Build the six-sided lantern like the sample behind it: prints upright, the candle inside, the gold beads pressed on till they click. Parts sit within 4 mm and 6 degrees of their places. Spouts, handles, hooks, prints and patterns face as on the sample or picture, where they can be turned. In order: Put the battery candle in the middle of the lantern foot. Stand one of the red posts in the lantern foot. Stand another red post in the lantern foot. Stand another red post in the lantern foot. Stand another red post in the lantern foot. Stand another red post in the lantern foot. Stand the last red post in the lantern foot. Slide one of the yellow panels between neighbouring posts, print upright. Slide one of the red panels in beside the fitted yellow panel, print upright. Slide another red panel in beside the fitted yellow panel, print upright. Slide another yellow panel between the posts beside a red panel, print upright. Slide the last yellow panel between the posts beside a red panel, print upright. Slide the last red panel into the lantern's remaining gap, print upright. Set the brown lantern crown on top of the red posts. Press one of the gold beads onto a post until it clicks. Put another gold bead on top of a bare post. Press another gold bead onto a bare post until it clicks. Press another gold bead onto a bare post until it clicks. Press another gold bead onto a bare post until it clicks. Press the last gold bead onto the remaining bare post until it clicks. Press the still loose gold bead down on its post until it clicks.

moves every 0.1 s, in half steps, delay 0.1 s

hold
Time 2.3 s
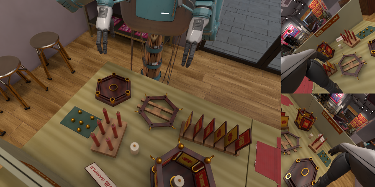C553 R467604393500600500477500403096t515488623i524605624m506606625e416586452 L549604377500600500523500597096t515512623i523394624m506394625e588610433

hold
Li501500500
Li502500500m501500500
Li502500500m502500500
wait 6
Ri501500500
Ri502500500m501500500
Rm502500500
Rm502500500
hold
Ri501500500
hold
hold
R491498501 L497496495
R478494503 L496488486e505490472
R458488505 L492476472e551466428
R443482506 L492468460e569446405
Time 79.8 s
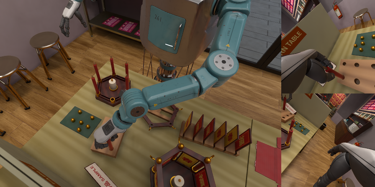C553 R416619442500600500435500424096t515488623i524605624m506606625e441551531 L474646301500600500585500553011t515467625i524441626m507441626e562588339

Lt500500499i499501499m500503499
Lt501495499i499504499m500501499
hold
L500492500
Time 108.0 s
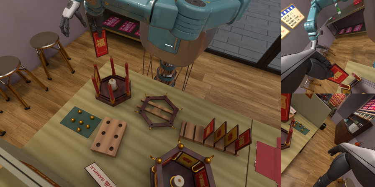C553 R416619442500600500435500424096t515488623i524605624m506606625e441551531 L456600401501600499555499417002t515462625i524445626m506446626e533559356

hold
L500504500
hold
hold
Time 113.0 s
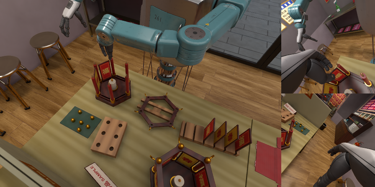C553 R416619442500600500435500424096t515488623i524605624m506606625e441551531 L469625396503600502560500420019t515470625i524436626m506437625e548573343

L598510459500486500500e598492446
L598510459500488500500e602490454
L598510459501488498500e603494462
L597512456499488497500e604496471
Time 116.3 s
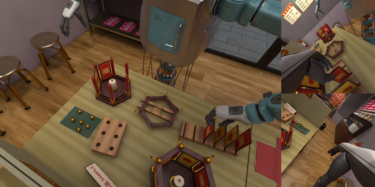C553 R416619442500600500435500424096t515488623i524605624m506606625e441551531 L578642318500600500595500468019t515470625i524436626m506437625e645570355

L500524500
L500512500
hold
hold
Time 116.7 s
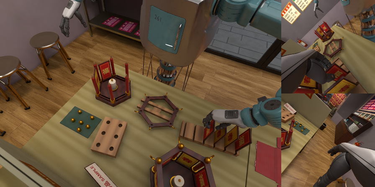C553 R416619442500600500435500424096t515488623i524605624m506606625e441551531 L578647318500600500595500468019t515470625i524436626m506437625e645570354

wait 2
Lt501493500i500506500m500505500
hold
Lt500493500i500507500m500505500
Lt500494500i500507500m500506500
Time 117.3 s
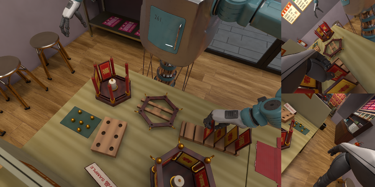C553 R416619442500600500435500424096t515488623i524605624m506606625e441551531 L578647318500600500595500468007t515464625i524442626m506441626e645570354

Lt500494500i500507500m500505500
Lt500494499m500506499
Li499504498m500501499
Lt500494498m500501499
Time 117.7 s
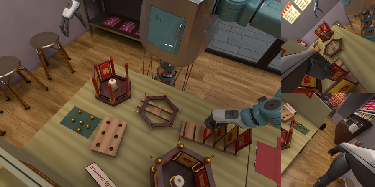C553 R416619442500600500435500424096t515488623i524605624m506606625e441551531 L578647318500600500595500468001t515462626i524446627m507445626e645570354

L500492500
L500472500
L497448501
L495428503
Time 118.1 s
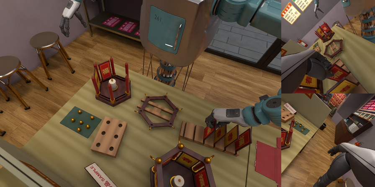C553 R416619442500600500435500424096t515488623i524605624m506606625e441551531 L578641319500600500595500468001t515461625i524445626m507444626e646569355

L483420507
L468418513
L456430517500494500500
L453450520500484500500
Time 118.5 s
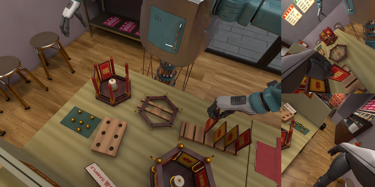C553 R416619442500600500435500424096t515488623i524605624m506606625e441551531 L572624321500600500595500469001t515461625i524446626m507444626e647568356

L448466523502476501500
L439472526501468503500
L422476531499464502500
L408478537500464500500
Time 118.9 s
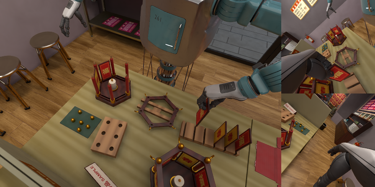C553 R416619442500600500435500424096t515488623i524605624m506606625e441551531 L559618327500600500600500491001t515461625i524446626m507444626e645567354

L400476541502464501500
L397476544501464503500e441500449
L397476544499464502500e426492444
L397476544500462500500e408488440
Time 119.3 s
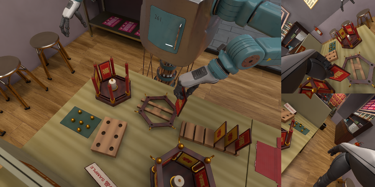C553 R416619442500600500435500424096t515488623i524605624m506606625e441551531 L537613335500600500599500516001t515461625i524446626m507444626e632567344

L398478542502462501500
L398478542501464503500t502495498i500503499m499503498
L398476542499464502500
L399476545500462500500
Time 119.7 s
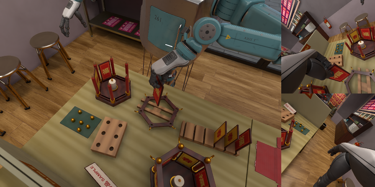C553 R416619442500600500435500424096t515488623i524605624m506606625e441551530 L515608344500600500591500542001t515462625i525446626m506445625e607565332

L397476544502462501500e353476487
L397476544499464502500e353470504
L397476544499464502500e357474518
L399476545499464502500e360476534
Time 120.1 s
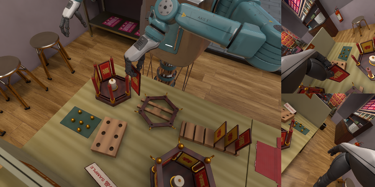C553 R416619442500600500435500424096t515488623i524605624m506606625e441551530 L493603353500600500576500565001t515462625i525446626m506445625e575559332

L399478545500464500500e366474548
L397478544500466500500
L404480542499466502500t501494499i499503499m500502500
L416482538499468502500
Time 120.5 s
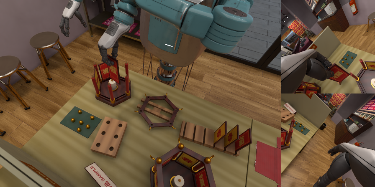C553 R416619442500600500435500424096t515488623i524605624m506606625e441551530 L471598362500600500556500583002t515462625i525446626m506445625e548555345

L433492531499474502500
L448510523499482502500
L463526515499490502500
L480536508
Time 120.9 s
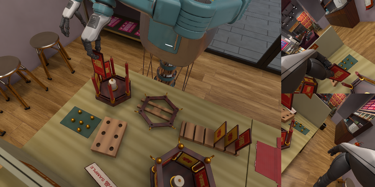C553 R416619442500600500435500424096t515488623i524605624m506606625e441551530 L459599367500600500543500590001t515462625i525446626m506444626e535556355

L493532502
L500518500
hold
hold
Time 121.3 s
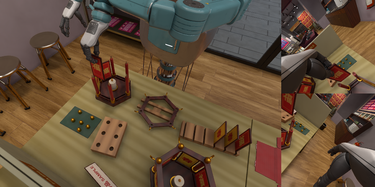C553 R416619442500600500435500424096t515488623i524605624m506606625e441551530 L458604368499600500543500590001t515462625i525446626m506444626e534558356

hold
hold
L496510499499496491500
L494524500496492486500e476500528
L493546502497492489500
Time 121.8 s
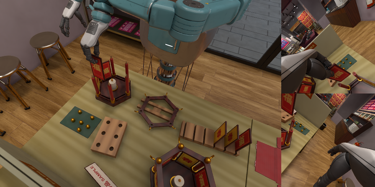C553 R416619442500600500435500424096t515488623i524605624m506606625e441551530 L458605368503600500541499591001t515462625i525446626m506444626e532558358

L498564499
L501576498500500500500
L502576501
L501578503e500558500
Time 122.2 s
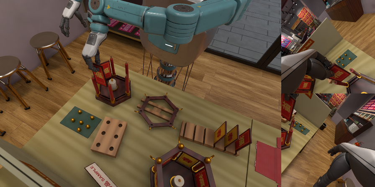C553 R416619442500600500435500424096t515488623i524605624m506606625e441551530 L458619367506600499539499592001t515462625i525446626m506444626e530566359

L499576502e501568503
L500568500e503562505
L501554498e503544505
L500534500
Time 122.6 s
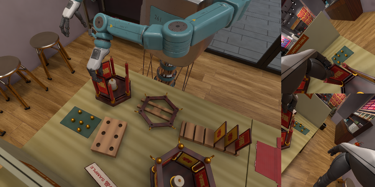C553 R416619442500600500435500424096t515488623i524605624m506606625e441551530 L458634368506600499539499592001t515462625i525446626m506444626e531579360

L500518500
hold
hold
L500500500
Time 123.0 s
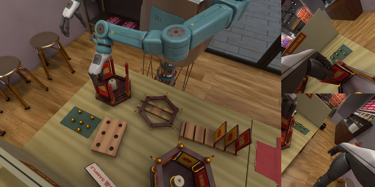C553 R416619442500600500435500424096t515488623i524605624m506606625e441551531 L458638368506600499539499592001t515462625i525446626m506444626e531580360

hold
hold
L501504498
L503506499
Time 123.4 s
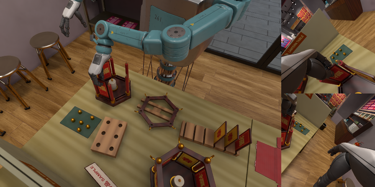C553 R416619442500600500435500424096t515488623i524605624m506606625e441551531 L458638368506600499539499592001t515462625i525446626m506444626e531580360

L503510499
L500510500e501516503
L500512500e504522501
L500514500499502502500e506520500
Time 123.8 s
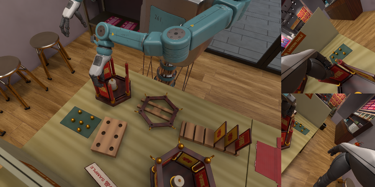C553 R416619442500600500435500424096t515488623i524605624m506606625e441551530 L458640367506600499539499592001t515462625i525446626m506444626e531583361

L503516499499504502500e508516496
L504516499501506503500
hold
hold
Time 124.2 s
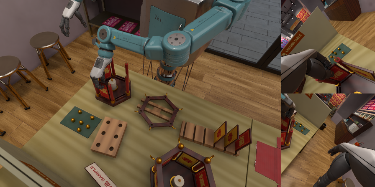C553 R416619442500600500435500424096t515488623i524605624m506606625e441551530 L458643367505600499542499591001t515462625i525446626m506444626e533586359

L500502500
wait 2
Lt500497499i499502499m500501499
L499500502t499500500i500501500m500500501
Lt500501500i500499500m500499500
L498500499t500502500i500498500m500498500
Lt501502500i500497500m500497500
L500496500t500503500i500497500m500497500
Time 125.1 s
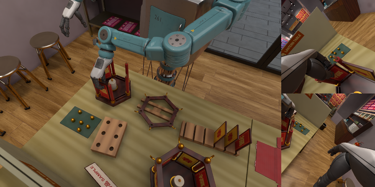C553 R416619442500600500435500424096t515488623i524605624m506606625e441551530 L458643367505600499542499591005t515464625i525444626m506443626e533586360

L500480500t500507500i500493500m500492500
L501460498t500506499m500495499
L505438497t500504499
L512426496i499498500
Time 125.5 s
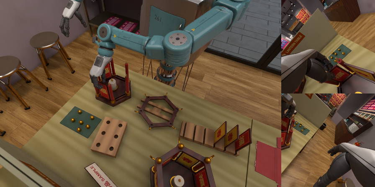C553 R416619442500600500435500424096t515488623i524605624m506606625e441551530 L458637367505600499542499591017t515469625i525437626m506436625e533582358

L528432490500504500500
L544452481500508500500e538470454
L559476475500518500500
L566492471500528500500
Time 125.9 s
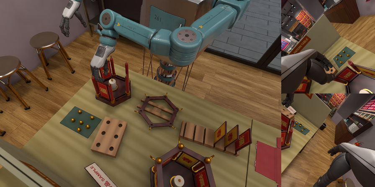C553 R416619442500600500435500424096t515488623i524605624m506606625e441551531 L465625364504600499546500589019t515470624i524436626m506436625e541576349

L583506466503534499500
L597510461503534499500
L605512457503534499500e629500442
L605510457500534500500e635494454
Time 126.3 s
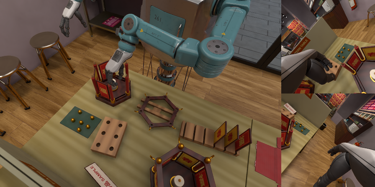C553 R416619442500600500435500424096t515488623i524605624m506606625e441551530 L484626357503600498566499575019t515470624i524436626m506436625e565577335

L604510459500534500500e643494467
L604512459503534499500e647494483
L605512457503532499500e652492498
L606512455502532501500e653488515
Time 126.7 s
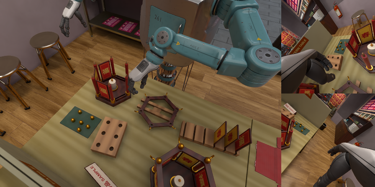C553 R416619442500600500435500424096t515488623i524605624m506606625e441551531 L507628348503600498583499555019t515470624i524436626m506436625e597576331

L605512457502534501500
L605510457503534499500
L603510456501534498500
L604510454500534500500
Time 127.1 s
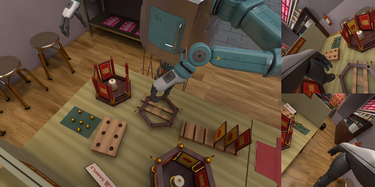C553 R416619442500600500435500424096t515488623i524605624m506606625e441551531 L529630339502600499594499533019t515470624i524436626m506436625e626573340

L606512455500534500500
L606512455500534500500
L605512457501534498500
L603512456501534498500
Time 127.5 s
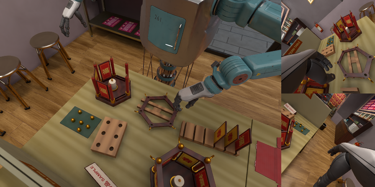C553 R416619442500600500435500424096t515488623i524605624m506606625e441551531 L552633330501600499600499509019t515470624i524436626m506436625e644569353

L602512458502536501500
L604510459502536501500
L602510460500534500500
L595510462500532500500
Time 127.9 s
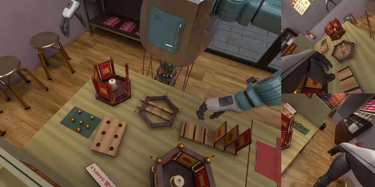C553 R416619442500600500435500424096t515488623i524605624m506606625e441551530 L574635321500600499599500484019t515470624i524436626m506436625e649568359

L573508469500526500500
L549504478501518498500
L525502489501510498500
hold
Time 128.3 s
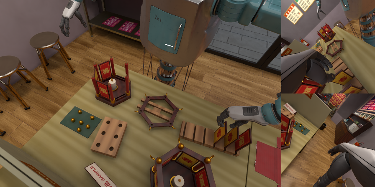C553 R416619442500600500435500424096t515488623i524605624m506606625e441551530 L588636315500600500595500468019t515470624i524436626m506436625e649568359

L500502500
hold
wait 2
L500508500
L497520501
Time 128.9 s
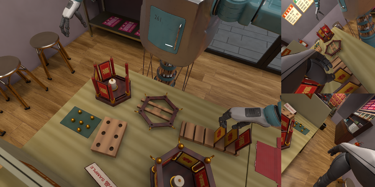C553 R416619442500600500435500424096t515488623i524605624m506606625e441551530 L589637315500600500595500468019t515470624i524436626m506436625e649568359

L497534501
L500544500
L501538498
L500526500
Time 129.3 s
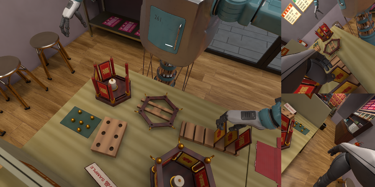C553 R416619442500600500435500424096t515488623i524605624m506606625e441551530 L589644315500600500595500468019t515470624i524436626m506436625e647569357

L500512500
hold
hold
L500500500
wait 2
Lt500495500i500506500m500505500
hold
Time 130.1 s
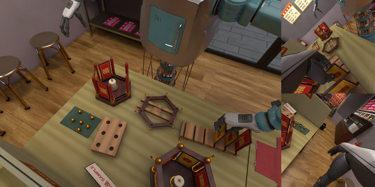C553 R416619442500600500435500424096t515488623i524605624m506606625e441551530 L588647315500600500595500468019t515470624i524436626m506437625e647569356

Lt500495500i500507499m500505500
Lt500495500i500507499m500505500
Lt500496500i500506500m500505500
Lt500496500i500505500m500505500
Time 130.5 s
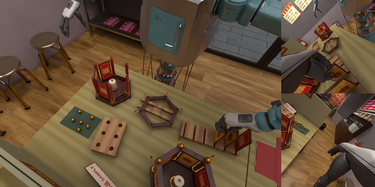C553 R416619442500600500435500424096t515488623i524605624m506606625e441551530 L588647315500600500595500468005t515464625i524445625m506443625e647569356

Lt500501500i500499500m500505500
Lt500496499i499502499m500501499
L500492500
L500474500t500494498i500503499
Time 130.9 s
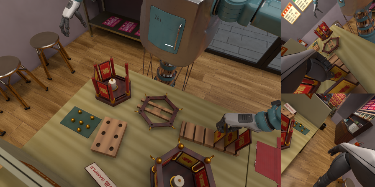C553 R416619442500600500435500424096t515488623i524605624m506606625e441551530 L588647315500600500595500468003t515464625i524446626m506446626e647569357

L497452501t500496499
Re500498500 L494434504e515498518
L483430513
L471436524
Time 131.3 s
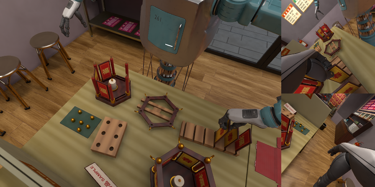C553 R416619442500600500435500424096t515488623i524605624m506606625e441551530 L588635316500600499595500468002t515463625i524447625m506445625e650568360

L463452530500510500500
L461468529500524500500
L450476536500532500500
L434478552500536500500
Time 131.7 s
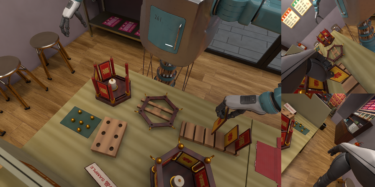C553 R416619442500600500435500424096t515488623i524605624m506606625e441551530 L580626322500600499591499458002t515463625i524447625m506445625e648568358

L420476562502536501500
L415476567502536501500
L412474568500538500500
L414474569500538500500
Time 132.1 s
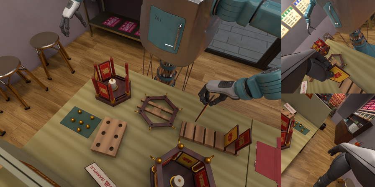C553 R416619442500600500435500424096t515488623i524605624m506606625e441551530 L563621335500600499576499435002t515463625i524447625m506445625e639569348

L414474569502538501500
L414476569502538501500e418494448
L414476569502536501500t501496499m500502500
L415474567500536500500
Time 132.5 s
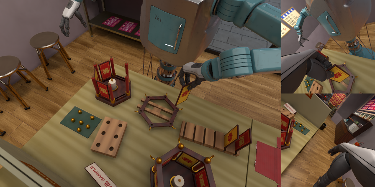C553 R416619442500600500435500424096t515488623i524605624m506606625e441551530 L544616350501600499554499416002t515463625i524447625m506445625e621568337

L415474567500538500500
L412474568501538503500
L412474568501536503500e375486484
L414476569500536500500e371480495
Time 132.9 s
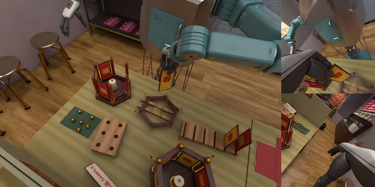C553 R416619442500600500435500424096t515488623i524605624m506606625e441551530 L525610364500600500529500404002t515463625i524447625m506445626e595566331

L414474569500536500500e369482507
L414476569502538501500e369486520
L413474566501538503500
L414474569499536502500
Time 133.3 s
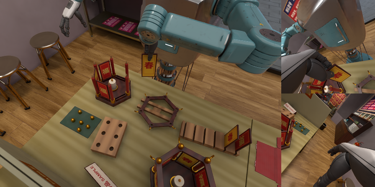C553 R416619442500600500435500424096t515488623i524605624m506606625e441551530 L507604379501600500501500400002t515463625i524447625m506445626e566563334

L414474569499536502500
L414476569500538500500e376482575
L420478564500536500500e391482582
L431480555499532502500e410482582
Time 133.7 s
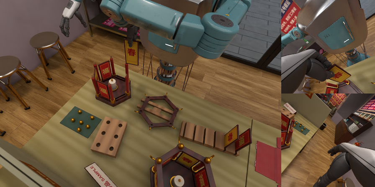C553 R416619442500600500435500424096t515488623i524605624m506606625e441551530 L488599393501600500474500403002t515463625i524447625m506445626e540560349

L445492545499526502500e431480574
L456508536499518502500e450486561
L469524523499510502500e465504541
L484536511e486514516
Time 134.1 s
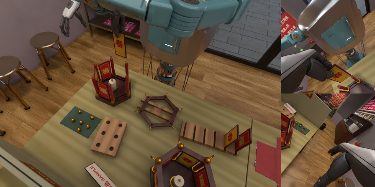C553 R416619442500600500435500424096t515488623i524605624m506606625e441551530 L477599402500600500458500409002t515463625i524447625m506445626e529558363

L495534503
L498516499500500500500t501496499m500503499
hold
L500500500
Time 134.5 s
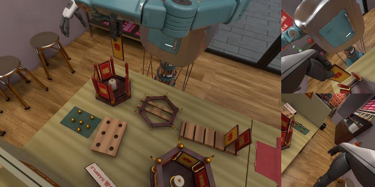C553 R416619442500600500435500424096t515488623i524605624m506606625e441551530 L475604403500600500457500410002t515463625i524447625m507446626e528560363

hold
hold
hold
hold
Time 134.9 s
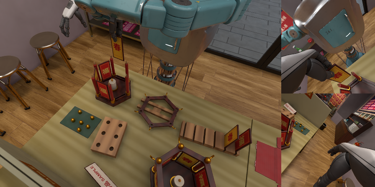C553 R416619442500600500435500424096t515488623i524605624m506606625e441551530 L475604403500600500457500410002t516463625i524447625m507446626e528560363

L502516501503496503500
L504536501506492506500
L504562499507492504500
L502582501e506542489
